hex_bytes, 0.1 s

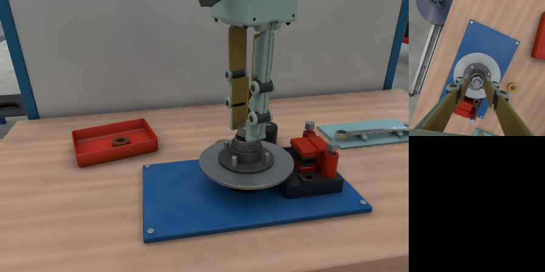R 67 232 525, 0 100 0, -42 0 91, 42. Camera 372, -1 44 90, 100 3 0

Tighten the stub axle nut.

8008008007FF80060EC25
